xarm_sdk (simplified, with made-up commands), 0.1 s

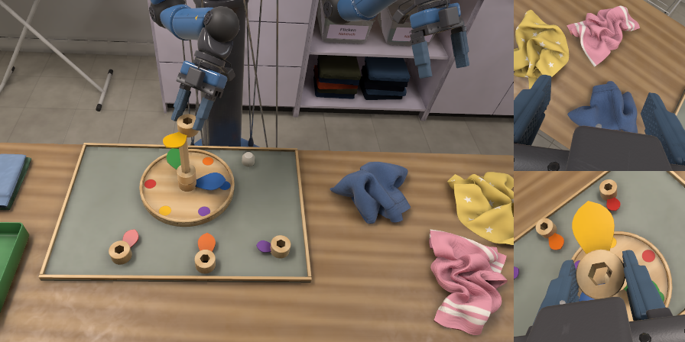R 427 -304 258, 40 -55 -73, -80 -59 0, 47. L 613 220 395, 68 0 -73, 0 -100 0, 94. Base. Camera 1118 -499 927, -56 31 -76, 43 90 6
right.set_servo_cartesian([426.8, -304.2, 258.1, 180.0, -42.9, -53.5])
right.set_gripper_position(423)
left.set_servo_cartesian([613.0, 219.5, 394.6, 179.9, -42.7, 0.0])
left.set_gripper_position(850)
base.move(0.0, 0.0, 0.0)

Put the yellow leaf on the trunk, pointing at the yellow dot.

right.set_servo_cartesian([421.0, -317.6, 257.0, 180.0, -43.1, -55.7])
right.set_gripper_position(333)
left.set_servo_cartesian([613.1, 219.6, 394.6, 180.0, -42.7, 0.0])
base.move(-0.1, 0.0, 0.0)
